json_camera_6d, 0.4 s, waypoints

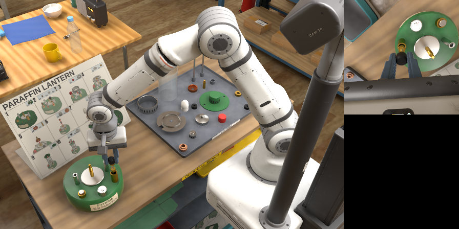R -190 141 1146, 1 72 69, -99 11 -10, 21. Base. Camera 1074, 0 -72 -69
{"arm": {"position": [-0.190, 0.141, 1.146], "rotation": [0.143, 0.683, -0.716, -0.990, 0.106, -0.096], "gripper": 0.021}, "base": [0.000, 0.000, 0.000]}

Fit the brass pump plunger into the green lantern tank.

{"arm": {"position": [-0.190, 0.148, 1.153], "rotation": [0.143, 0.683, -0.716, -0.990, 0.107, -0.096], "gripper": 0.000}, "base": [0.000, 0.000, 0.000]}
